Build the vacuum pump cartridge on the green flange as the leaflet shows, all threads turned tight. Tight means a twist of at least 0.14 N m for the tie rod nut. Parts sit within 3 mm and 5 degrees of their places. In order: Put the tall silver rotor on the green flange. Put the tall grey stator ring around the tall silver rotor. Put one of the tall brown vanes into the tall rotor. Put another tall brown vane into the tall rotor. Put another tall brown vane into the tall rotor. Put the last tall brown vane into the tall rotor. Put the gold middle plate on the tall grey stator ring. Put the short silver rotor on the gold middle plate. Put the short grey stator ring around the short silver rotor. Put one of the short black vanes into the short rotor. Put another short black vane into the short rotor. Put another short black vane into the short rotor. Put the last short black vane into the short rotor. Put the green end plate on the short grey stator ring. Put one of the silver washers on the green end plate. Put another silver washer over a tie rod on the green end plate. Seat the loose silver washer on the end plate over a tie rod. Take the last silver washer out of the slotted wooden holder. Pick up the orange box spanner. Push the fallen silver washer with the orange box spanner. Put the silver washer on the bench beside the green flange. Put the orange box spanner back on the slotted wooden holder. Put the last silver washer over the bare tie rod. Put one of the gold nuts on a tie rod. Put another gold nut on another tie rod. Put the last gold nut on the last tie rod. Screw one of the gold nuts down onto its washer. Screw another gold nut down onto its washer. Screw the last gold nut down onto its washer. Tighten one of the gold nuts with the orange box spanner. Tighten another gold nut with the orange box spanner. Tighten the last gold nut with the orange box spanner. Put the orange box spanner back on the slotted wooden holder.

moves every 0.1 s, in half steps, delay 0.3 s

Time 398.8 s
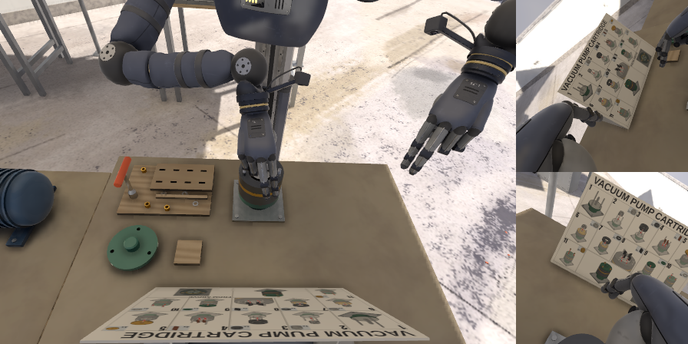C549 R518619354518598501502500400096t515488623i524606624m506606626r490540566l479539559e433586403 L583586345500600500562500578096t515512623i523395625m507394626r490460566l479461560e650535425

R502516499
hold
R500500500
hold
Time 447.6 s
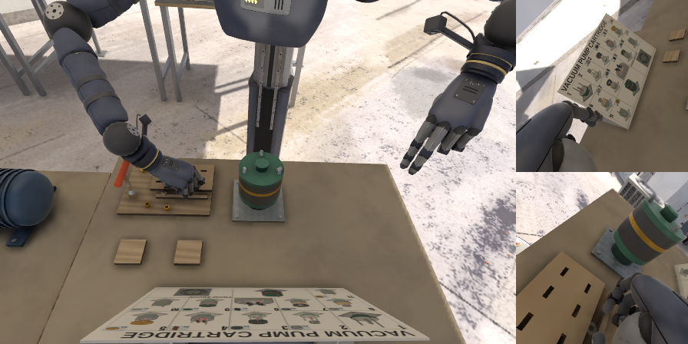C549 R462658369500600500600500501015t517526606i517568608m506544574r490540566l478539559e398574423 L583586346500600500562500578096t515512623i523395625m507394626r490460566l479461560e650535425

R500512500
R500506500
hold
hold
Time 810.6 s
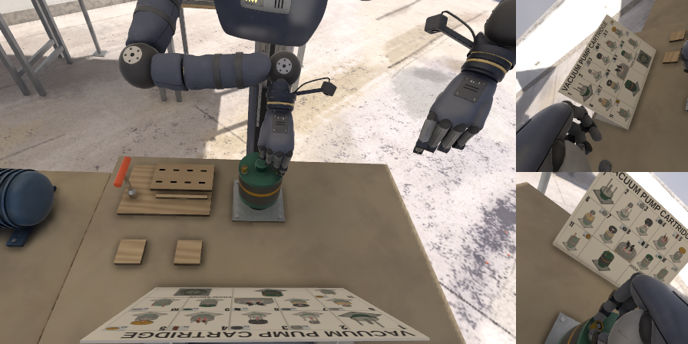C549 R524624364500600497475497403001t515535624i517557625m507545563r490543556l478542551e452585398 L584586347499600499562501578015t517474606i517432608m507456574r490460566l479461559e649525426

hold
hold
hold
R501498502501498502500t502510497i501490496
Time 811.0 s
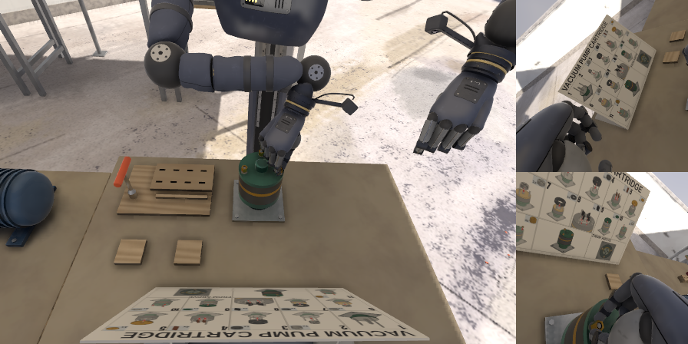C549 R524624364499600497439497421001t514535624i517558625m507545563r490543556l478542551e460578393 L584586346499600500562501578015t517474606i517432608m507456574r490460566l479461559e649525426

R501498502501492502500t500502499i500498499
R501500502500476500500t500499500i500501500
R500500500500458500500t500497500i500502500
R498500501500430500500t500497500i500502500e434490499
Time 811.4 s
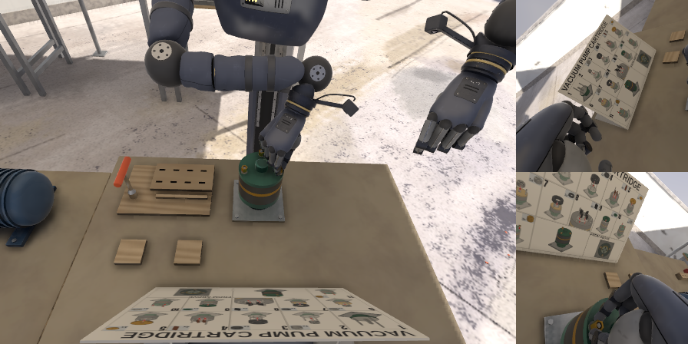C549 R524624364498600498441497419002t515535624i516559625m507545563r490543556l478542551e459578393 L584586346499600500562501578015t517474606i517432608m507456574r490460566l479461559e649525427

R497500499500406500500
R497500499500396500500t500499500
R497498499502394499500i500501500m500500502r500499502l500499501
R498500501502394499500e412444506
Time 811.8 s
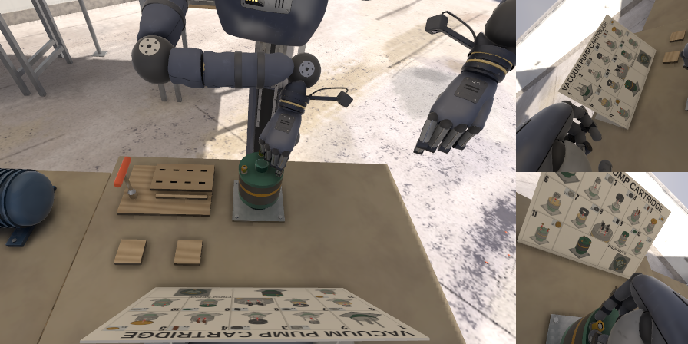C549 R524624364499600497477497403006t514532624i516561626m507545563r490543556l478542551e446574392 L584586347499600500562501578015t517474606i517432608m507456574r490460566l479461559e649525427

R498500501502396499500r500499502l501499502
R497500499502408499500i499501500m500500502r500499504l501499504
R497500499501420497500t500499501m500498505l500499503e479430490
R499498498501426497500m500499504
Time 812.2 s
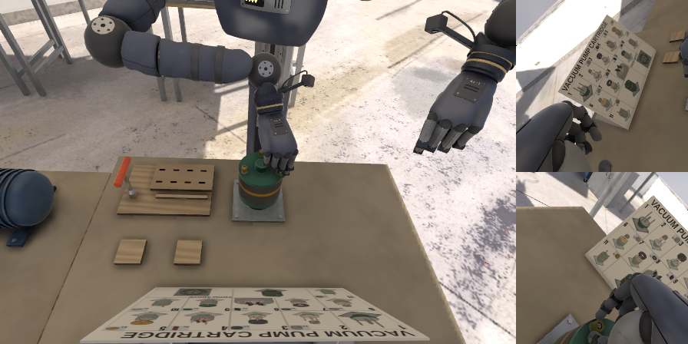C549 R524624364501600498554498416007t514531624i516562626m507545564r490542557l478541552e428563393 L584586347499600499562501578015t517474606i517432608m507456574r490460566l479461559e649525427

R498498497502436499500m500498505r500500502l500500502
R499498496502446499500t501500500m500499504r500500502
R499498496500448500500r500500502e509518499
R501500497500444500500m500500502r500500502l501500502e500564510
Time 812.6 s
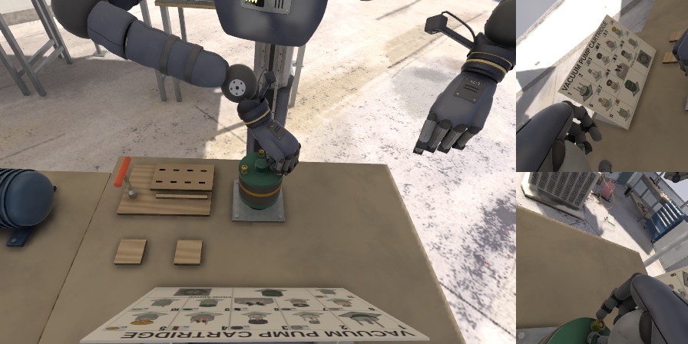C549 R523624364502600499592498462008t514530624i515564626m507543568r490541561l478540555e427547390 L584586347499600499562501578015t517474606i517432608m507456574r490460566l479461559e649525427

R498502501500434500500m500501502r500500502e513590513
R498500501500424500500r500500502e534582508
R498500501502414499500l500500501
R501500502500404500500m499501501r500499501
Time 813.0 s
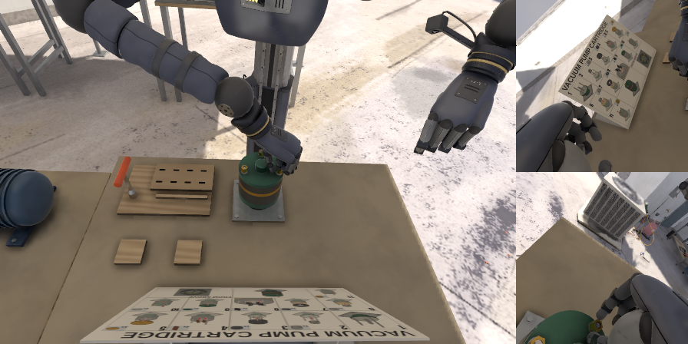C549 R523624364502600500600498502007t515531624i515564626m507542572r490541564l479540558e429558391 L584586347499600499562501578015t517474606i517432608m507456574r490460566l479461559e649526427

R503500501500404500500r500499501
R502500499500414500500e592484479
R500498500500438500500
R498498501498472501500
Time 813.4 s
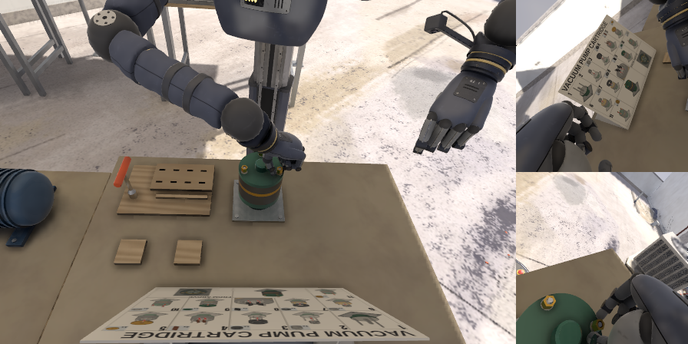C549 R523624364502600503571496570008t515531624i515564626m506544574r490540566l478539559e445564389 L584586346499600499562501578015t517474606i517432608m507456574r490460566l479461559e649525427

hold
hold
hold
hold
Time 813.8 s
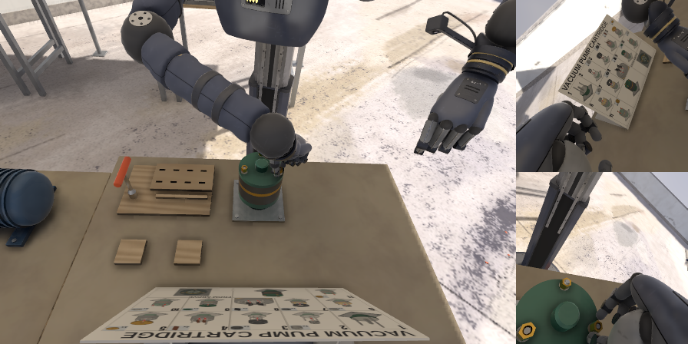C549 R524624364502600503549497587008t515531624i515564626m506544574r490540566l478539559e454562387 L584586347499600499562501578015t517474606i517432608m507456574r490460566l479461559e649526427

Rt500504500i500495500
R500500500500504500500t500505500
R497500499500506500500i501494500
R498500501500508500500t500499500i501494500
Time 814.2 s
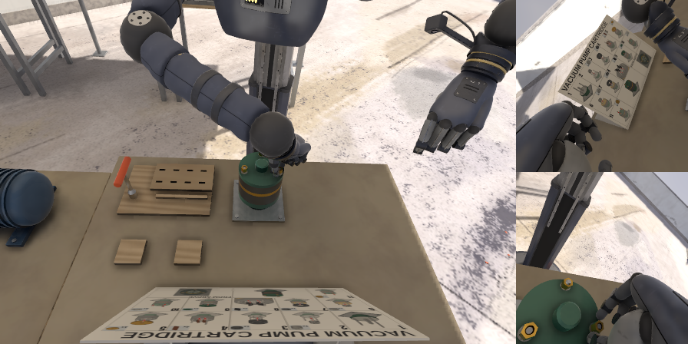C549 R523624364501600503549497587008t515531624i515563626m506544574r490540566l478539559e454562387 L584586346499600499562501578015t517474606i517432608m507456574r490460566l479461559e649526427

R500500500500522500500t501504499i501495499
R500500500500542500500t501511497i501489496m500500498r500500498l501500499
R497500499500570500500t502518494i503485493m500500497r500500497l501500497
R497500499500592500500t502518494i503484493r500500497e406502522
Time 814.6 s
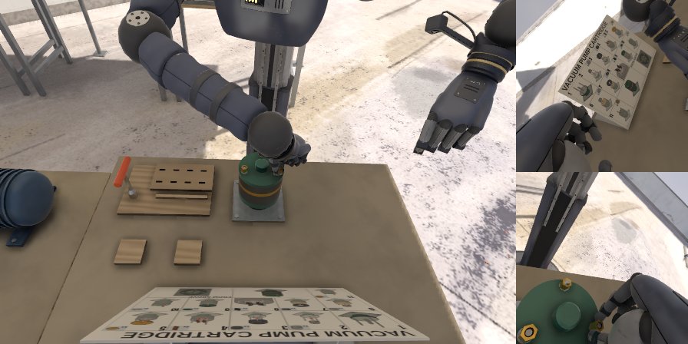C549 R524624364501600503554497584003t515533625i516558626m506544574r490540566l478539559e451563387 L584586347499600499562501578015t517474606i517432608m507456574r490460566l479461559e649525427

R497500499499596498500t502519493i503483493m500500497r500500497l500500497
R497500499499592498500t503517494m501500497r500500497e427478518
R499500498500584500500m501500497r500500497l500500498
R500500500500574500500m500500497r500500497l501501498
